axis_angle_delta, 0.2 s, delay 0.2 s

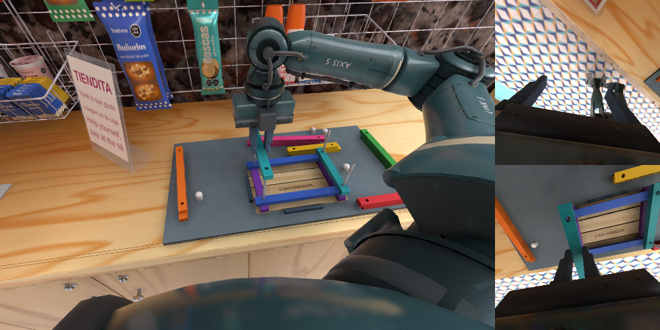R 383 -270 162, 1 0 -100, -41 -91 0, 19. L 420 419 337, 0 0 -100, 0 -100 0, 110. Base. Head -34 46. Camera 97 -45 475, 58 -39 -71, -56 -83 0

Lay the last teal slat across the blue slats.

right position: 0.0 0.0 -2.8; gripper: 0.0
left position: 0.0 0.0 0.0
base: 0.0 0.0 0.0
